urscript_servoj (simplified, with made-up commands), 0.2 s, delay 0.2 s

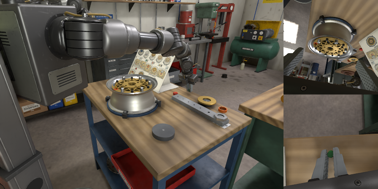R joints 84 23 -121 34 -49 10 -48, 750 -430 28, 34 -12 -93, -34 -94 0, 12. L joints 105 32 -92 89 -66 42 51, 536 110 306, -21 -60 -77, 94 -33 0, 110. Torso joints 790. Base. Camera -295 -621 477, 80 42 -43, 46 -89 -1
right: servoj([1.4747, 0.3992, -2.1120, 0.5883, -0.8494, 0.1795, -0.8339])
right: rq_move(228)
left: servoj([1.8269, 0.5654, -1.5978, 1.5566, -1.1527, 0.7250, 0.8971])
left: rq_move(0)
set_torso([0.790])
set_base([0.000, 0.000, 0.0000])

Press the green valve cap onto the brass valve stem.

right: servoj([1.6412, 0.5592, -2.0188, 1.1289, -1.0294, -0.0827, -0.5493])
right: rq_move(255)
left: servoj([1.8248, 0.5669, -1.5984, 1.5576, -1.1515, 0.7235, 0.8959])
set_torso([0.791])
